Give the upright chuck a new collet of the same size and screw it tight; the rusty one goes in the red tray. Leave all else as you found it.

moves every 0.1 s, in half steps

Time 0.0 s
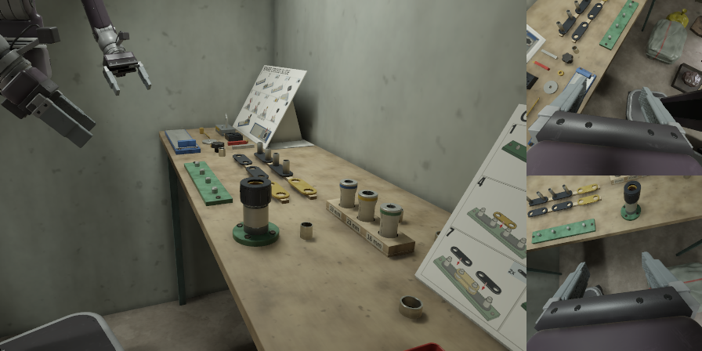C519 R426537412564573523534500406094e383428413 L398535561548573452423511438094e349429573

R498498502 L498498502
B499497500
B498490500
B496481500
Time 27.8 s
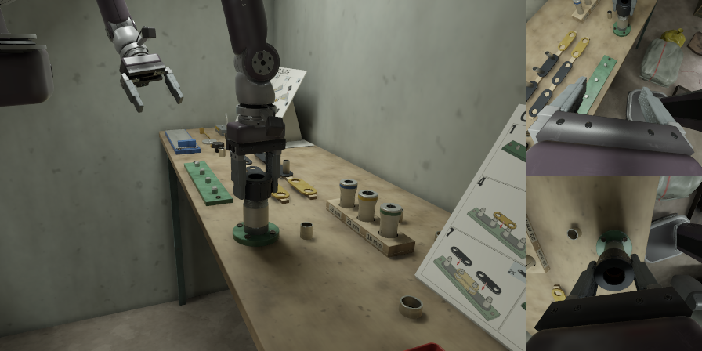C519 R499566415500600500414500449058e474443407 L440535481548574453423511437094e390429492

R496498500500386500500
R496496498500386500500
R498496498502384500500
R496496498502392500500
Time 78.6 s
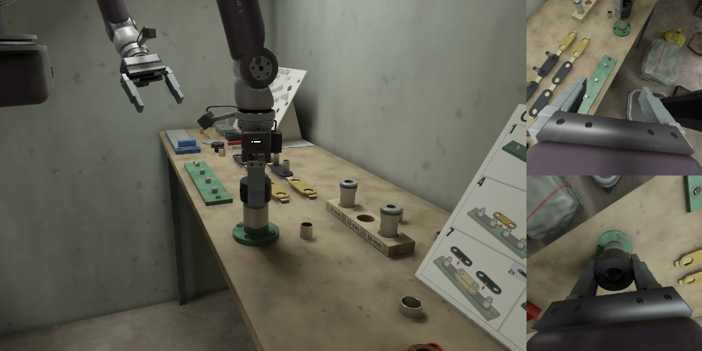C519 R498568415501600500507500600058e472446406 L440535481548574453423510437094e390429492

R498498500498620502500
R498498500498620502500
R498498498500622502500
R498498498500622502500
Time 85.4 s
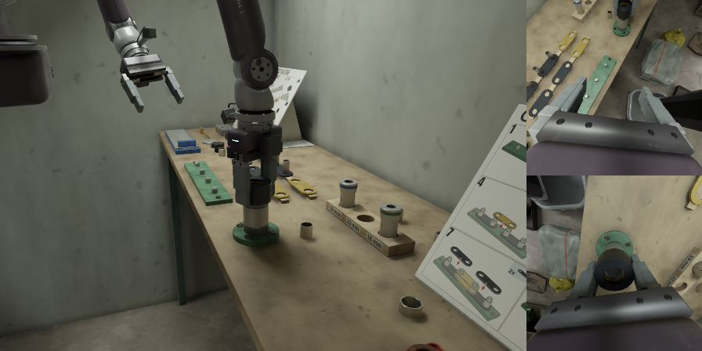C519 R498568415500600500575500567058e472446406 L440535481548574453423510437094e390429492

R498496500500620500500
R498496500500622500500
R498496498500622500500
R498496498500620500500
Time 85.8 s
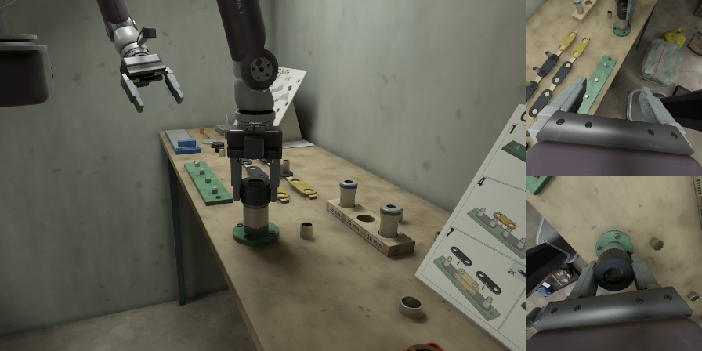C519 R498568415500600500599500483058e472446406 L440535481548574453423510437094e390429492

R498496498500620500500
R498496500500620500500
R498496500500614500500
R498496500500572500500
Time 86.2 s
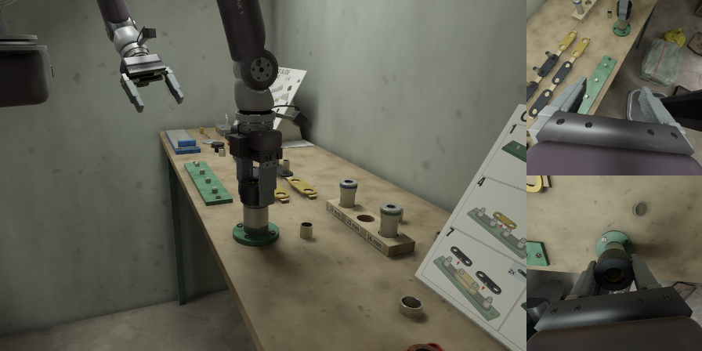C519 R498568415500600500554500416058e472446406 L440535481548574453423510437094e390429492

hold
hold
hold
R498496498500494500510
R498496498500482500500
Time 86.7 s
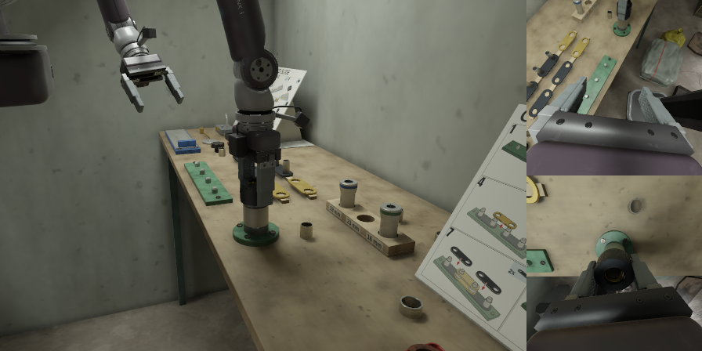C519 R498568415500600500551500414058e472446406 L440535481548574453423510437094e390429492

R498496498500448500500
R496498500500414502500
R496500500500396500500
R498500500500392500500
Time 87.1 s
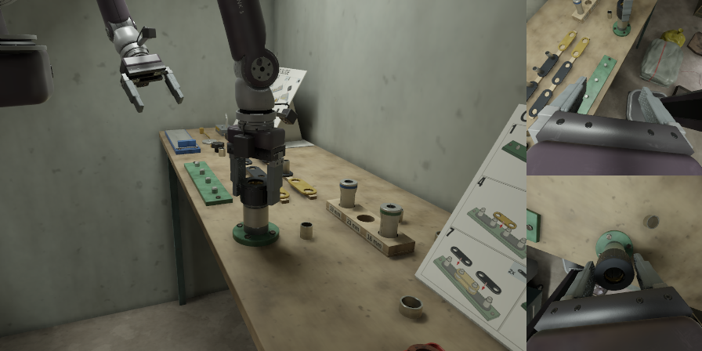C519 R498568415500600500588500453068e472446406 L440535481548574453423510437094e390429492

R498498498500392500500
R498498498500394500500
R496498500500394500500
R496498500500394500500
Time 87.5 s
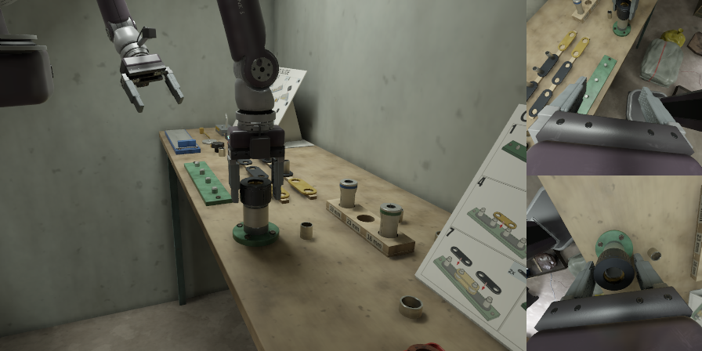C519 R498568415500600500595500530068e472446406 L440535481548574453423510437094e390429492

R498498500500392500500
R498498498500392500500
R498498500502392502500
R498498500502394502500
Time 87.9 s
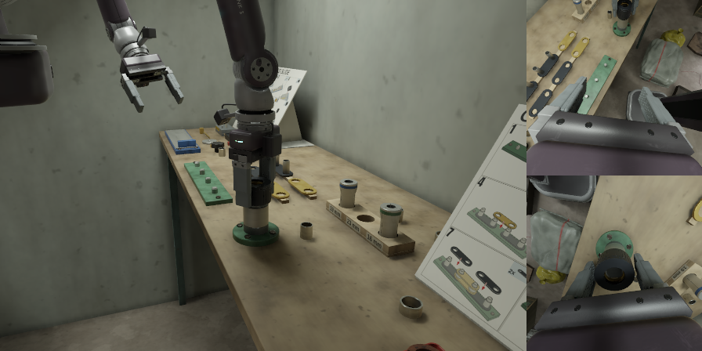C519 R498568415500600500545500590068e473446406 L440535481548574453423510437094e390429492

R498498498500394500500
R498498498500394498500
R498498500500392500500
R498498500500400500500
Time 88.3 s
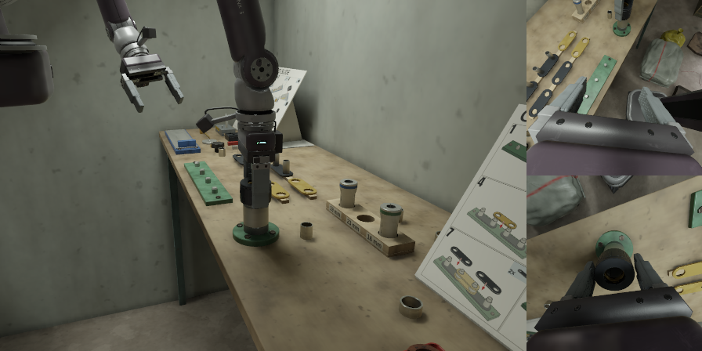C519 R498568415500600500468500595068e472446406 L440535481548574453423510437094e390429492

R498498500500438500500
R496498498500476500500
hold
R498498500
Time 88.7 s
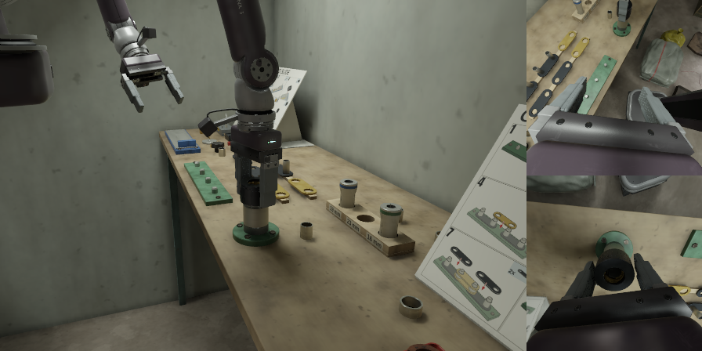C519 R498568415500600500442500582068e472446406 L440535481548574453423510437094e390429492

R498498500500502500460
R498498500500508500460
R498498500500518500460
R498498500500542500490
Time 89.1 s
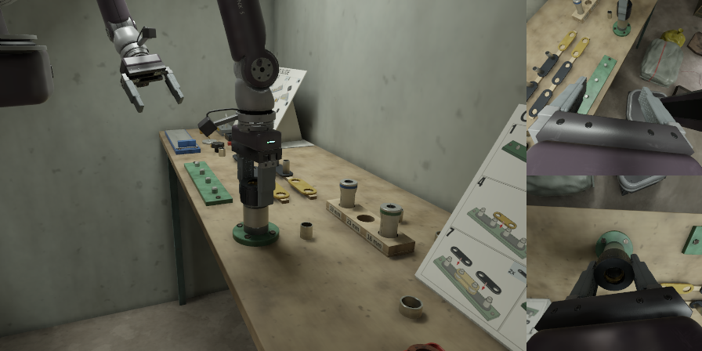C519 R498568415500600500446500584058e472447406 L440535481548574453423510437094e390429492

R498498500500568500490
R498496500500582500490
R498496500500586500500
R498496500500586500500
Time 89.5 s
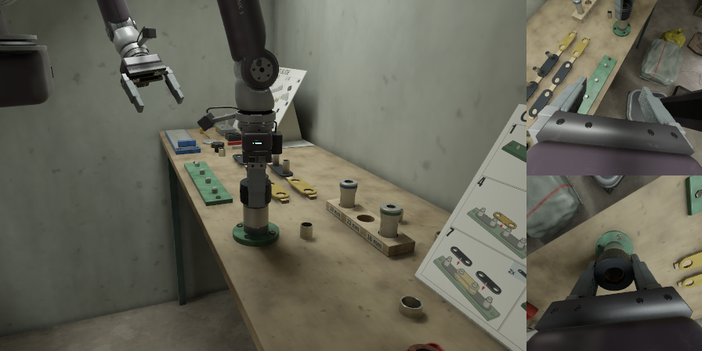C519 R498568415500600500501500600058e472446406 L440535481548574453423510437094e390429492

R498496500498580500500
R498496500498562500500
R498496500498544500500
R498496498498534500500
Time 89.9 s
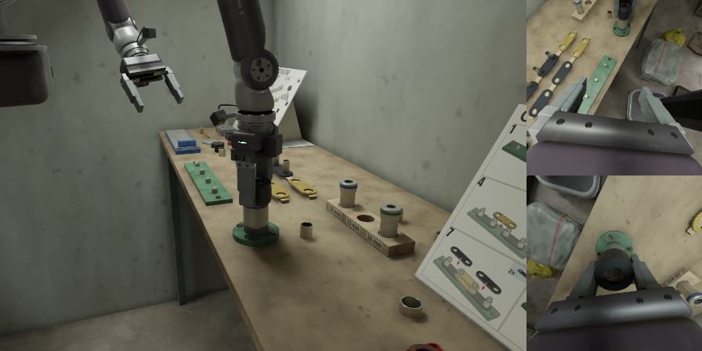C519 R498568415500600501546499589058e473447406 L440535481548574453423510437094e390429492

R498496498498532500500
R498496498498532500500
R498496500498534500500
R498496500498534500500
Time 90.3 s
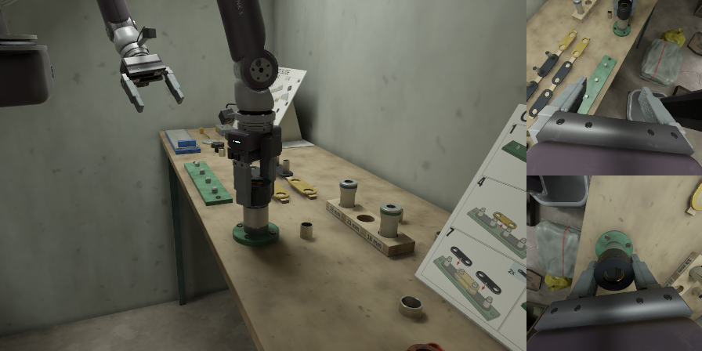C519 R498568415500600501565499576058e473446406 L440535481548574453423510437094e390429492

R498496500498532500500
R498496500500536500500
R498498500500500500500
hold
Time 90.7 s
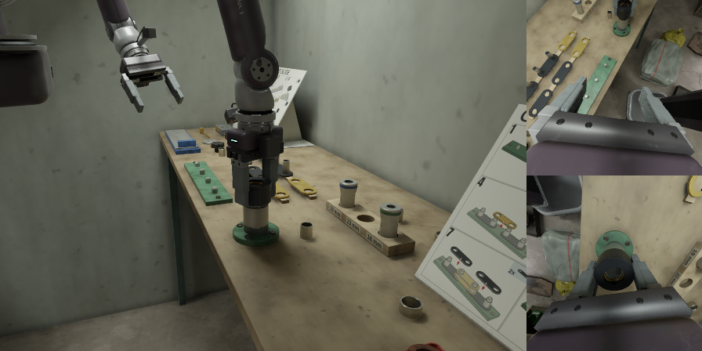C519 R498568415500600500573500569058e472447406 L440535481548574453423510437094e390429492

hold
hold
hold
R498498500500508500500
R498498500500514500500
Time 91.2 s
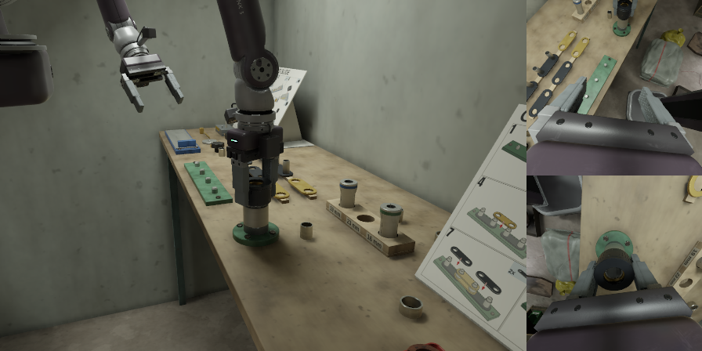C519 R498568415500600500573500569058e473447406 L440535481548574453423510437094e390429492

R498498500500514500500
hold
hold
R498498500500514500532
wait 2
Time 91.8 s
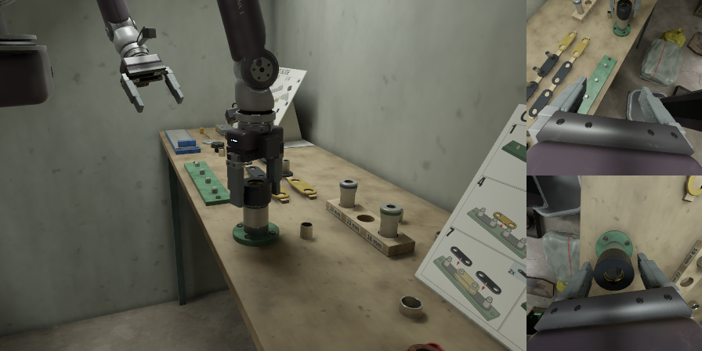C519 R498568415500600500574500568080e473447406 L440535481548574453423510437094e390429492

hold
R496492498
R496460498
R496426498502506498500
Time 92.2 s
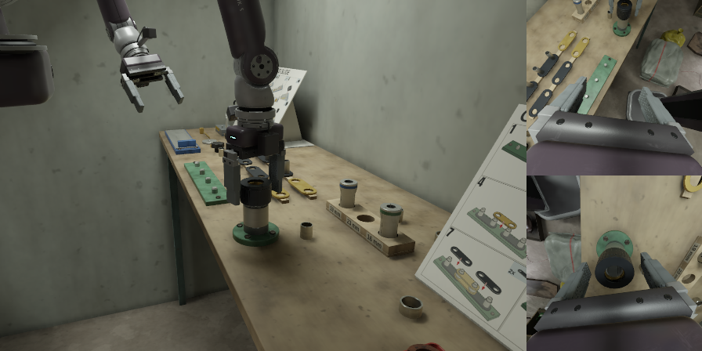C519 R498565415500600500576500564090e471444406 L440535481548574453423510437094e390429492

R489412495517532494500
R483412490535560490500
R478422480545578491500
R473430475550586493500
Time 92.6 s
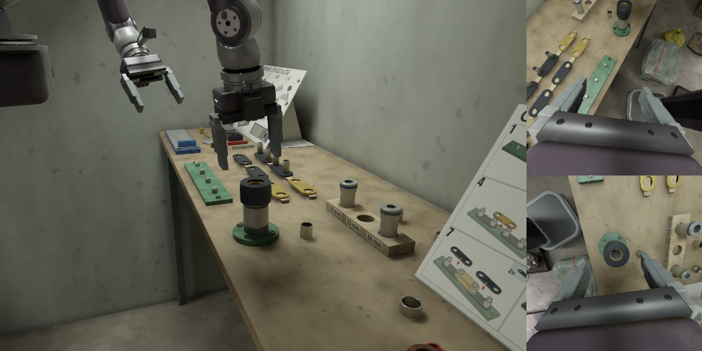C519 R495547413509598520594485530090e459429395 L440535481548573452423510437094e390429492

R468434467546588495500
R466436459540586496500
R463442458534576499500e416466466 Le498500500
R466448459530566499500
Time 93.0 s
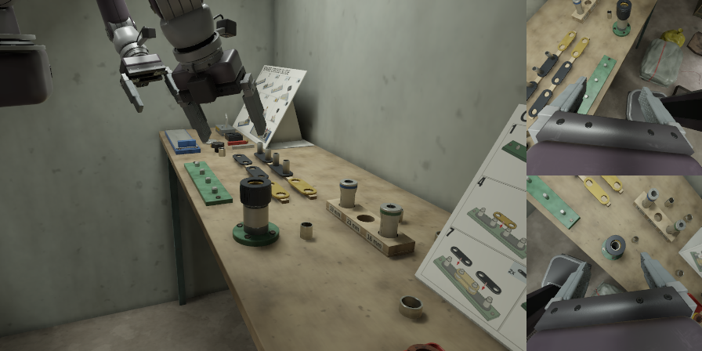C519 R489534405531588537592482465090e437423384 L440535481548573453423510437094e390429492

R472456465524554500500
R477468472520540500500
R486482485512522501500
R495494494504508502500
